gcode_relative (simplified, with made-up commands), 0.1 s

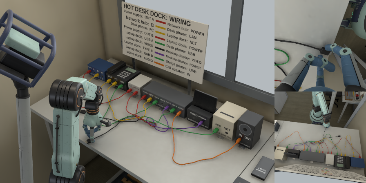R 267 165 21, -11 5 -99, -93 35 12, 34, tips 0 28 102, 20 12 146, -20 12 146. Base. Camera -504 -883 1179, 59 56 -58, 65 -76 -7

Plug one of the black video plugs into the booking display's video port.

G91 G1 X-1.2 Y0.0 Z-1.2 A0.0 B0.0 C0.0 S33.6
